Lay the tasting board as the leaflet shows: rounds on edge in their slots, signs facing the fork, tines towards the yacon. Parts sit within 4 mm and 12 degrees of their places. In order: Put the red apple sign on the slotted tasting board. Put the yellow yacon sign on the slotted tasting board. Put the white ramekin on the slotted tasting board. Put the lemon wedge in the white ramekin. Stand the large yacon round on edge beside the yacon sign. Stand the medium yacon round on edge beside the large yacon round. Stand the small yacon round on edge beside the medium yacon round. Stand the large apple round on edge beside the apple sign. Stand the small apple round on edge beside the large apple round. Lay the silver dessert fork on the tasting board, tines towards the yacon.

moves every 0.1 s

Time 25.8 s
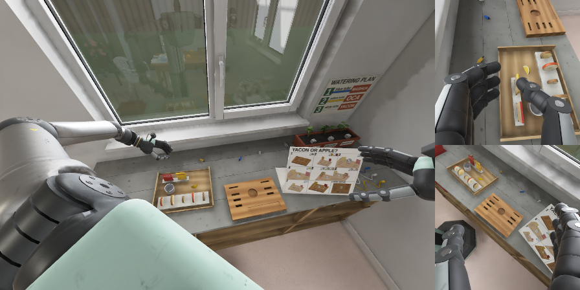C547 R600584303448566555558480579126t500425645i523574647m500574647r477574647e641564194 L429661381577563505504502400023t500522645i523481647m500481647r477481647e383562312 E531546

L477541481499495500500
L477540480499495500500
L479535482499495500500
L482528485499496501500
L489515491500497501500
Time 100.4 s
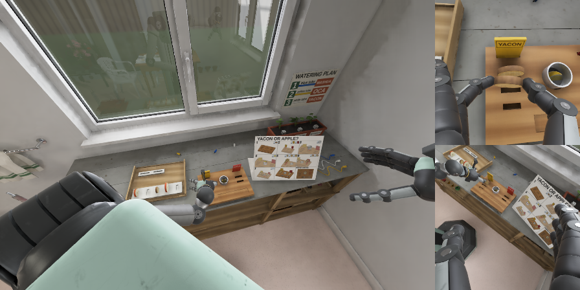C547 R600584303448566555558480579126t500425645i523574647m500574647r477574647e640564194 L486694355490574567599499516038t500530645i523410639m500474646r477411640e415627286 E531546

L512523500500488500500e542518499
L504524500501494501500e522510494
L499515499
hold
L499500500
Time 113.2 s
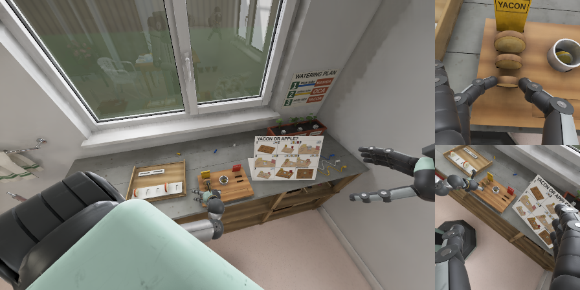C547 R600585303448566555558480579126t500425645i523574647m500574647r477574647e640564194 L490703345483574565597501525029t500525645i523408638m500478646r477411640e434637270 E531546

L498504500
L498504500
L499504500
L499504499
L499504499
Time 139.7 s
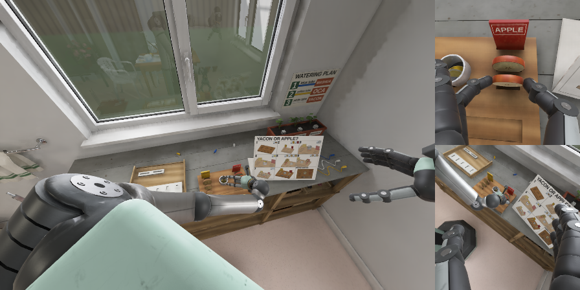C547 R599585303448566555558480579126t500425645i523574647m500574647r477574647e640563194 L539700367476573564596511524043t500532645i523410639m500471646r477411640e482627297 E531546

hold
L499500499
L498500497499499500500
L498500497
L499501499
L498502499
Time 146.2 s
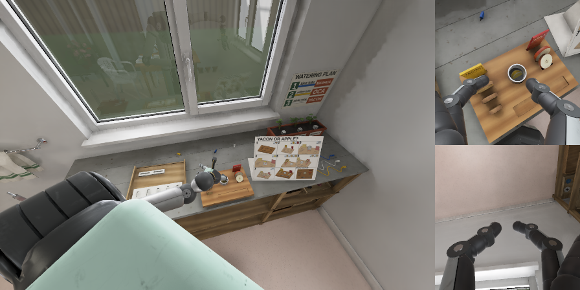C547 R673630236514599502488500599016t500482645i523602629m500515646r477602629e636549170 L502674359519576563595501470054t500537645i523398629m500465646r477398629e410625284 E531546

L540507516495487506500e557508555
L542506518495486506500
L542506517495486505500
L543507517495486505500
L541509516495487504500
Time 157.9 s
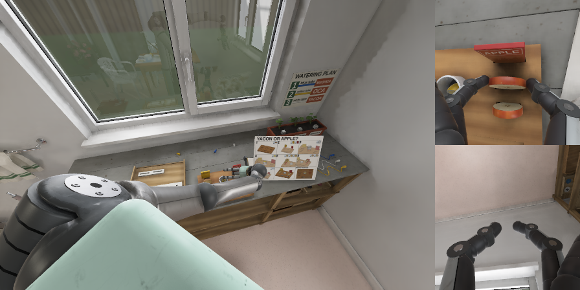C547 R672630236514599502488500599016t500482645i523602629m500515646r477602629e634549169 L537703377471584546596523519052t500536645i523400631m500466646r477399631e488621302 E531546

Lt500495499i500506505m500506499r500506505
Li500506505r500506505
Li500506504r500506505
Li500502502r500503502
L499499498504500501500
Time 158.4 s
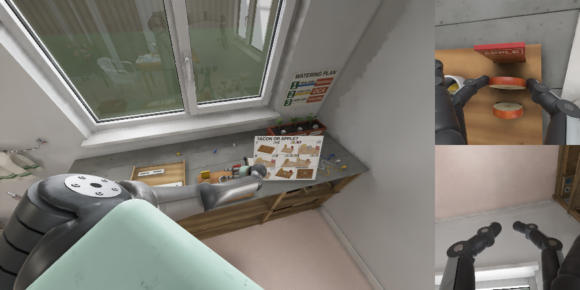C547 R672630236514599502488500599016t500482645i523602629m500515646r477602629e634549169 L537703377471584546596523519052t500536645i523408638m500466646r477408638e488621302 E531546

L499500495509500502500i500502501r500499499e504500497
L500501494512500503500i500501501e507499495
L500500495512500503500
L499500497508500501500i500501501m500507499
Li500499499
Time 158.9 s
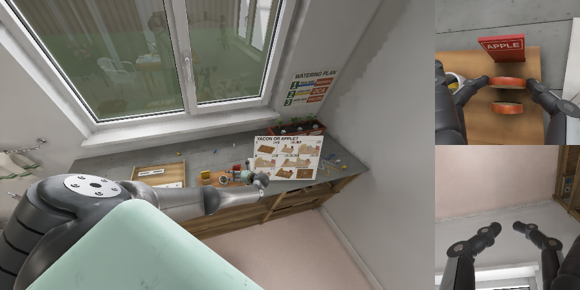C547 R672630236514599502488500599016t500482645i523602629m500515646r477602629e634549169 L537703376467573561595523523052t500536644i523408638m500466646r477410640e490621300 E531546

L498499499501500500500
hold
hold
Lt500496500m500506500
Lt500498500i500498499m500502500r500498499
Lt500501500i500499500m500500499r500499500
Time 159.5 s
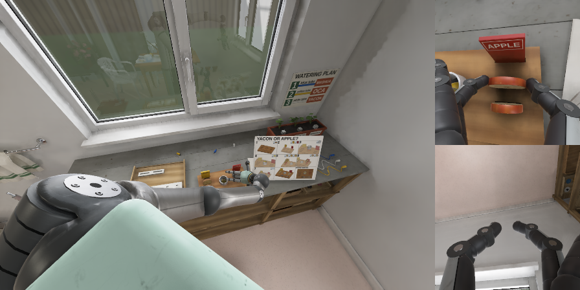C547 R672630236514599502488500599016t500482645i523602629m500515646r477602629e634549169 L537703375467572561594523523053t500536645i523410639m500465647r477410639e490622300 E531546

Lm500499500
Lt500501500
Lt500501500m500499500
Lt500503500m500498500
Lt500504500m500497500
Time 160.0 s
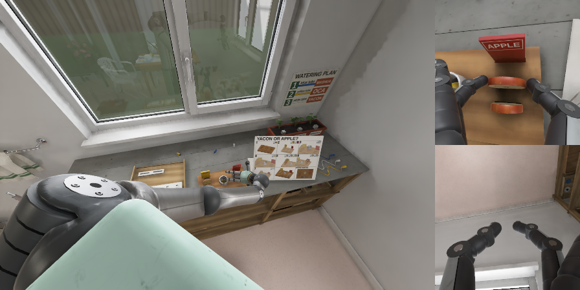C547 R672630236514599502488500599016t500482645i523602629m500515646r477602629e634549169 L537703375467572561594523523057t500538645i523411640m500463646r477411640e490622300 E531546

Li500496497r500497498
Li500493495m500498500r500493495
L498498500i500495496r500491493
L498483500i500490492r500492493
L497466499i500491493r500492494
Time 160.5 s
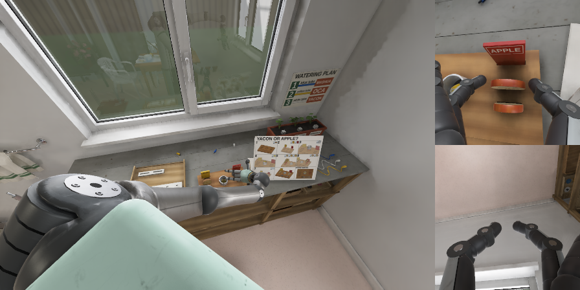C547 R672630236514599502488500599016t500482645i523602629m500515646r477602629e634549169 L537698376468572561595523523062t500540645i523404635m500461647r477405636e488622301 E531546

L488464495500504498500i500492493r500492494
L476470489500509497500r500494495
L466476485500512496500i500498498r500496496
L461480482500514495500i500498498
L457483480500516494500
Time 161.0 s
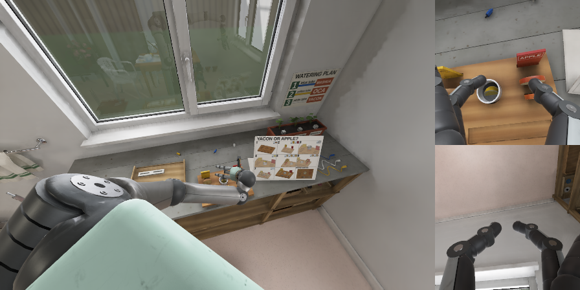C547 R672630236514599502488500599016t500482645i523602629m500515646r477602629e635549169 L523684369487574566599515503062t500541645i523401633m500461647r477398630e458626309 E531546

L455483479500517493500
L456481480500517493500
L460481482500516494500i500497498
L463482483500515494500
L468484485500514494500i500496496
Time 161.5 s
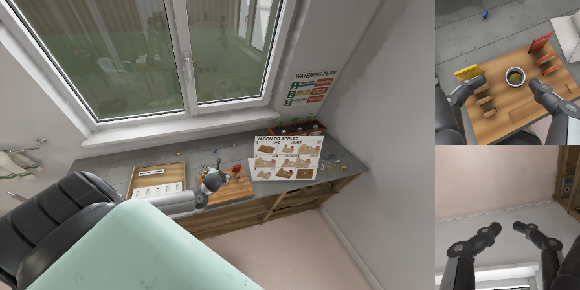C547 R673630236514599502488500599016t500482645i523602629m500515646r477602629e635549169 L502675359515575565596503474062t500541645i523400632m500461647r477398629e416626289 E531546

L472487487500512495500i500497497
L481492492500508497500
hold
L498500500
hold
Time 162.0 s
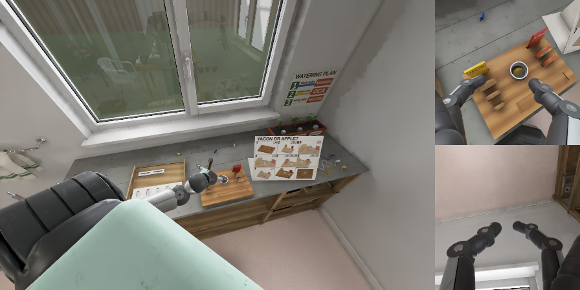C547 R673630236514599501488500599016t500482645i523602629m500515646r477602629e635548170 L496672357523574563594500465062t500541645i523398629m500461647r477398629e403623276 E531546

L499500499
hold
E495500
E476502
E446504
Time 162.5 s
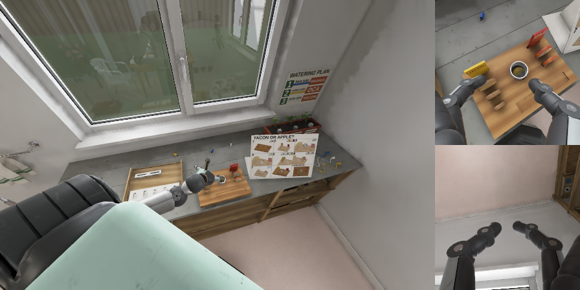C547 R672630246514599502483500598016t500482645i523602629m500515646r477602629e638549177 L489672356520574564596500470062t500541645i523398629m500461647r477398629e401622271 E528546

E413506
E385508
E368509
E365509
E377509
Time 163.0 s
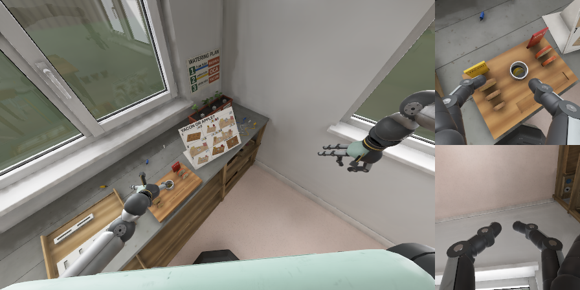C550 R628629344510599510427500569016t500482645i523602629m500515646r477602629e642548269 L415671324478574563594500533062t500541645i523398629m500461647r477398629e395621203 E492549

E401507
E436505
hold
hold
hold
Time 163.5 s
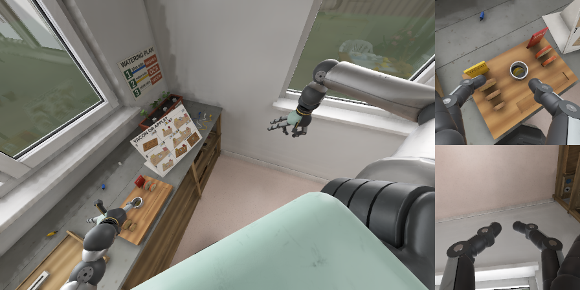C551 R590628375506599512411500545016t500482645i523602629m500515646r477602629e625547307 L392671295461574554581500558062t500541645i523398629m500461647r477398629e407621174 E475550

hold
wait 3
B500499502
B500495507
B501490513
B501486519
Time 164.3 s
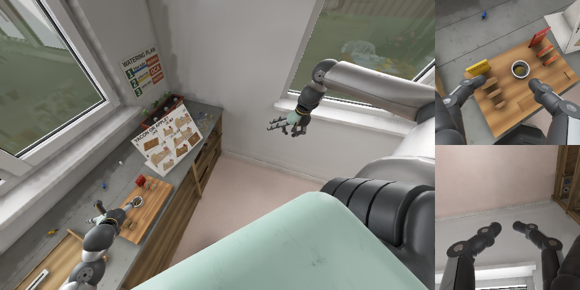C551 R590628376507599513411500545016t500482645i523602629m500515646r477602629e625547308 L392671296461574555581500559062t500541645i523398629m500461647r477398629e408621174 E475550

B502481525
B502477532
B503473538
B503469543
B504465548
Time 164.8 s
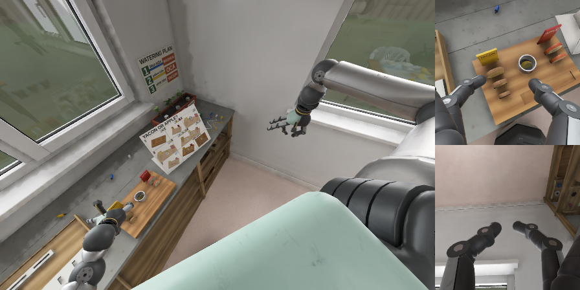C551 R590628376506599512411500545016t500482645i523602629m500515646r477602629e625547311 L392671295461574554581500559062t500541645i523398629m500461647r477398629e410621173 E475550

B505462553
B505457559
B505454563
B506452566
B507450570
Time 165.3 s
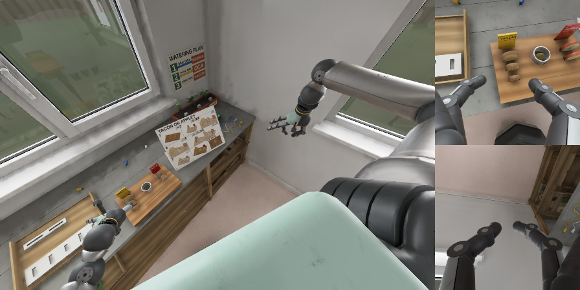C551 R590628376506599512411500545016t500482645i523602629m500515646r477602629e624547308 L392671296461574555581500559062t500541645i523398629m500461647r477398629e407621174 E475550

B507447573
B508445577
B508444579
B508442581
B508441582
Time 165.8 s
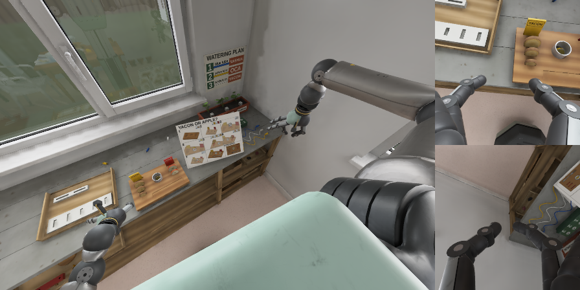C551 R590629376506599512411500545016t500482645i523602629m500515646r477602629e624547308 L391671296461574554581500559062t500541645i523398629m500461647r477398629e407621174 E475550

B509439584
B509440583
B509440583
B509440583
B509441582
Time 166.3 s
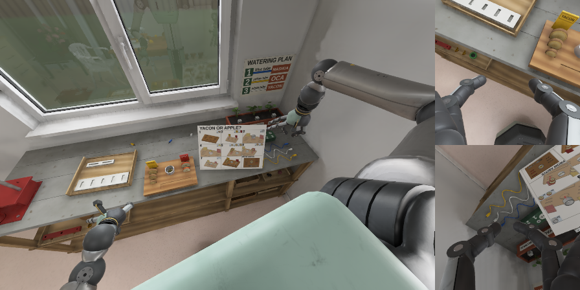C551 R590629376506599512411500545016t500482645i523602629m500515646r477602629e624547308 L391671296461574554581500559062t500541645i523398629m500461647r477398629e407621174 E475550

B508442581
B508443580
B508444578
B507447574
B507449571
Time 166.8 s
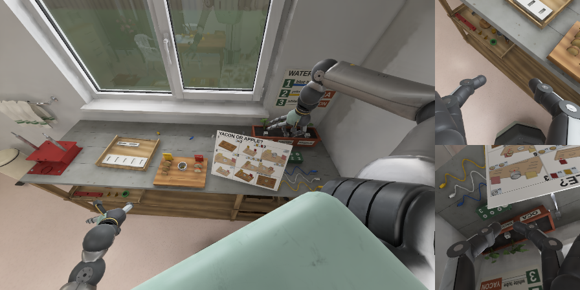C551 R590629376506599512411500545016t500482645i523602629m500515646r477602629e624547308 L391671295461574554581500559062t500541645i523398629m500461647r477398629e406621174 E475550

B507451568
B506454564
B505457560
B504461555
B504464550
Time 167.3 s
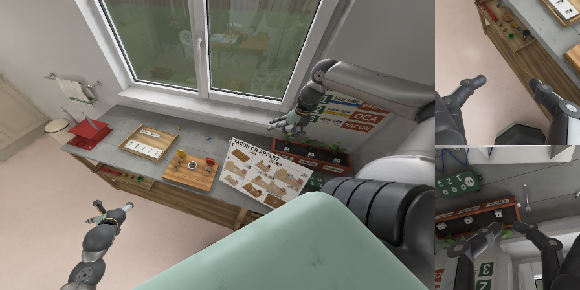C551 R589629376506599512411500545016t500482645i523602629m500515646r477602629e624547307 L391671295461574554581500559062t500541645i523398629m500461647r477398629e406621173 E475550

B504468545
B503472539
B502475534
B502479528
B501484522
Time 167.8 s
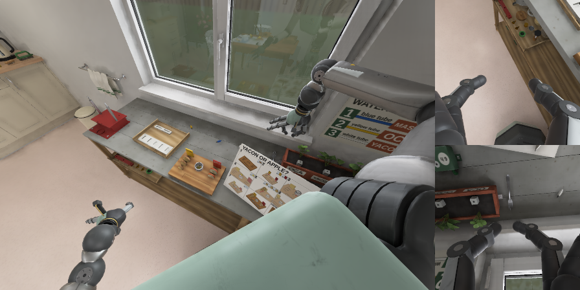C551 R590629375506599512411500545016t500482645i523602629m500515646r477602629e624547307 L391671295461574554581500559062t500541645i523398629m500461647r477398629e407621173 E475550

B501489516
B501494509
hold
hold
hold
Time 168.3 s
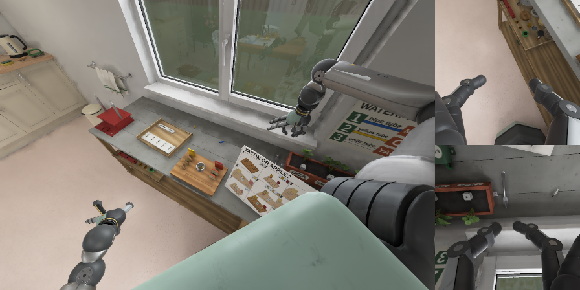C551 R590628375506599512411500545016t500482645i523602629m500515646r477602629e625547307 L391671295461574554581500559062t500541645i523398629m500461647r477398629e407621173 E475550

hold
hold
hold
hold
hold
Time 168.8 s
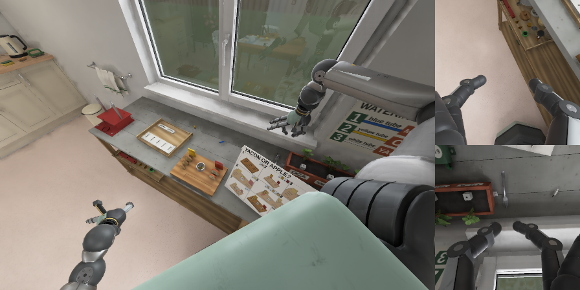C551 R590629376506599512411500545016t500482645i523602629m500515646r477602629e624547307 L392671295461574554581500559062t500541645i523398629m500461647r477398629e407621174 E475550

R499501499
R501514502499500500500
R503529506497500501500
R505542509497500502500e489503516
R506549511496501502500e486508520
